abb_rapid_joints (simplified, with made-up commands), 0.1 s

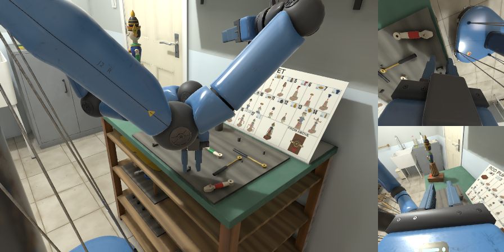R joints 4 35 100 86 -109 132, 542 -35 425, -12 95 -27, 99 13 1, 29. L joints -40 14 94 3 -106 -61, 412 -76 62, -2 -6 -100, -98 21 1, 29. Torso joints 673. Base. Camera 190 -667 520, 30 84 -45, 94 -34 0
T_ROB_R: MoveAbsJ [3.8,34.9,99.7,86.0,-108.9,131.6], v10, fine, tool0;
T_ROB_R: g_MoveTo 29.3;
T_ROB_L: MoveAbsJ [-39.7,13.7,94.1,3.3,-106.5,-61.4], v10, fine, tool0;
T_ROB_L: g_MoveTo 29.3;
Set_torso [672.6];
Set_base [0.0,0.0,0.0];

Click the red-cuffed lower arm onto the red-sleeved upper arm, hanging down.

T_ROB_L: MoveAbsJ [-39.3,16.2,90.9,3.5,-106.3,-71.3], v150, fine, tool0;
T_ROB_L: g_MoveTo 34.3;
Set_base [0.0,-0.1,0.0];
